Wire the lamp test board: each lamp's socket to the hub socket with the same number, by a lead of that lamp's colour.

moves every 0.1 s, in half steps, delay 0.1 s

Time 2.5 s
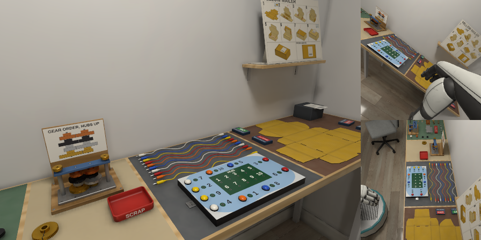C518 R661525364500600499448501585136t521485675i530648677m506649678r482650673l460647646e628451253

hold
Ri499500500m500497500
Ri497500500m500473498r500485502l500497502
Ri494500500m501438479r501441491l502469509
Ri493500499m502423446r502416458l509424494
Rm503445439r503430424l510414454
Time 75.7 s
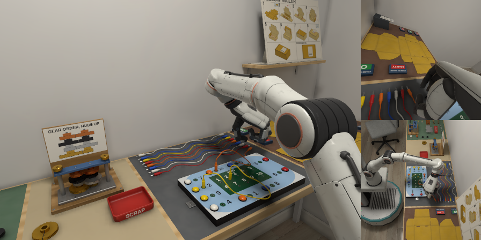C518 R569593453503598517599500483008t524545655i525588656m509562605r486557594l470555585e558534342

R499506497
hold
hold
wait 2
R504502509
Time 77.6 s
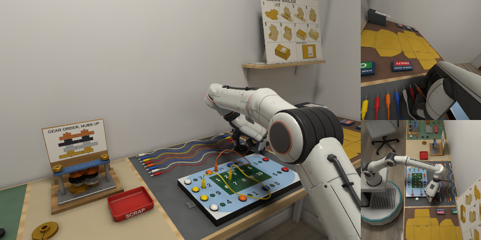C518 R570605458504598520598500478007t525547655i525587656m509562605r486557594l470555585e557540347

R501502498t500504500i501495500
Ri500495500
Rt500502500i500495500
Rt500502500i500495500
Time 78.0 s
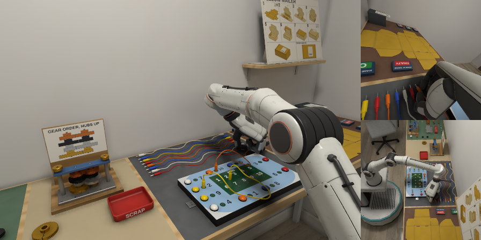C518 R570605458504598520598500478000t525551655i526582657m509562605r486557594l470555585e557540347

Rt500499499i500499499
Rt500501499i500498499m500500498r500500498l500500498
Ri500498498m500500495r500500496l501500496
Rt500503499i500497499r500500496
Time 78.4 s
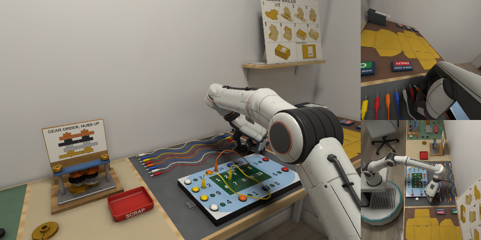C518 R570605458504598520598500478000t525551654i526580656m509562604r486557593l470556584e557540347

Rm500500495r500500496l501501496
Rm500500496r500501496l500501497
Rm500500496l500501497
Rt500503500r499501497l500501498
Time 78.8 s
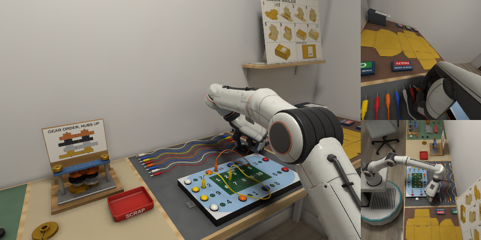C518 R570605458504598520598500478000t525552653i526579656m509562598r486557587l470557579e557540347

Rr499502498
hold
hold
R503496499497496501500
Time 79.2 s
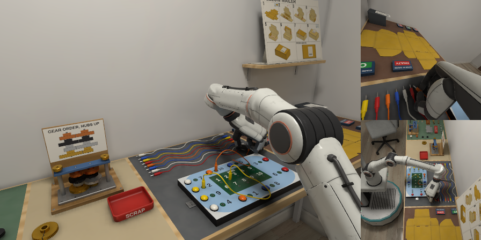C518 R570605458504598520598500478000t525553654i526579656m509562596r486559585l469557577e557540347

R503488499493492501500
R502476496486484502500i500497499m500501499
R502466492480478503500t500503499
R503456481478474502500m500501497r500501498l500500498
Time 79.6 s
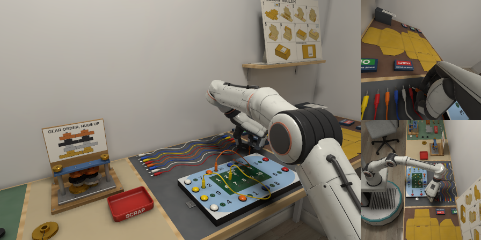C518 R570602458502599512599500487000t525553654i526578656m509562596r486559585l469557577e558541348

R501452467477472501500m500501497r500501497l500501497
R499448454476472499500m500500497r500501497
R497450449476472499500t501504498i501496498m500500497r500501497l501501498
R498448447477472497500l501501498
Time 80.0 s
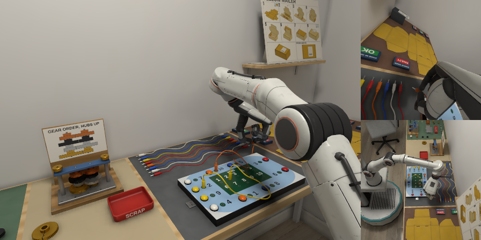C518 R570592449500600494600500508000t524554654i526578656m509563592r486560582l469558575e559537345

R498448447476474494500t501505498i501495498m500501498r500501498l500501498
R498452447474474493500
R498458447474474493500
R498464447475472492500t501506497i501495498m500500499
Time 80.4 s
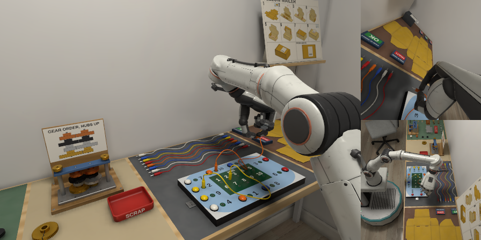C518 R570581437507597477596500528000t525553654i526578656m509564590r486561580l469560573e559531339

R496468446478472491500
R497474445477474488500
R499480445477474488500
R496486446478472486500r499500499
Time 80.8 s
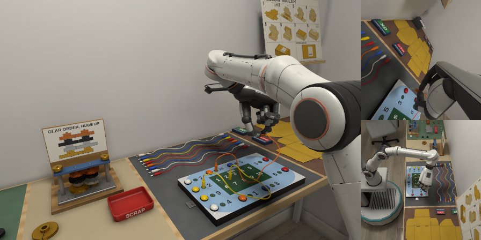C518 R570574425520591463588500548000t525553654i527578656m509564589r486561580l469560572e559525331

R496490446481474485500t500505498i500496498
R496496446481474485500t501504498
R496500446479474484500t501503499i500498499m500500502r500500501l501499501
R495504445480472483500m500499504r500499503l501499502
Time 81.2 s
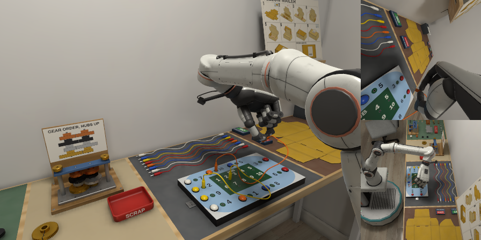C518 R570572413538582456576500565000t525553654i526578656m509564589r485561579l468560572e559520321

R496506446482472482500m500499504l501499503
R497510449484474483500m500499503r500499503l501499503
R496518455485474481500
R497536467487476482500
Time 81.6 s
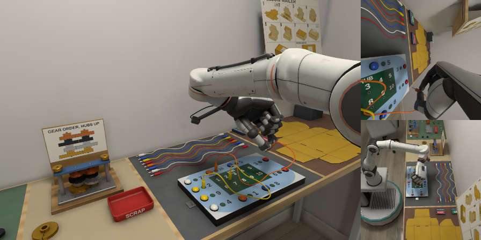C518 R570574402558569456561500580000t525554655i526578657m509563593r486559583l469558576e560515310

R497552480489478483500
R498556490491482486500m500500501
R500550496494486490500
R501536498497490494500
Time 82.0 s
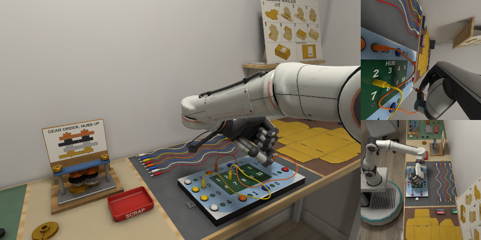C518 R570584398572557462547500588000t525554655i526578657m509562594r486559584l469558576e560514306

R500524500497494496500
hold
R501502498
hold
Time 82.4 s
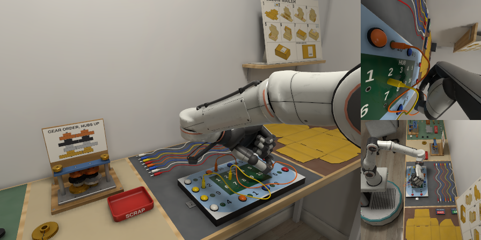C518 R570588398575554463544500590000t525554655i526578657m509562594r486559584l469558576e559514307

R503498499
R503498499500500500500
R501498498
hold
hold
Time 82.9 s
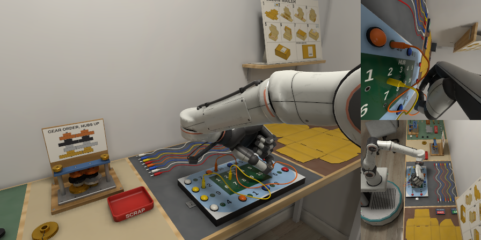C518 R570588398575555463544500590000t525554655i526578657m509562594r486559584l469558576e559514307

R499500502499500497500
R498504504500500496500
R495506504499500493500
R496504503
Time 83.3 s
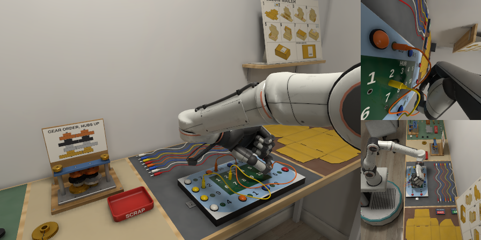C518 R570589399577553463544499590000t525554655i526578657m509562594r486559584l469558576e558515308

R497506501499500497500
R500508500
R500508500
R500506500
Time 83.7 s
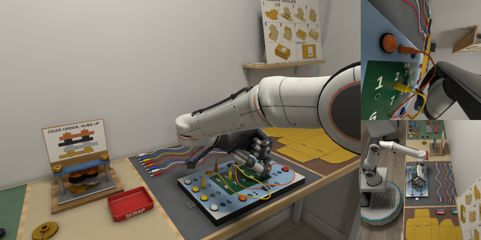C518 R569591400578551463544499590000t525554655i526578657m509562594r486559584l469558576e556516310

R497504501
R495500502502500501500
R492498503503500504500
R492498503
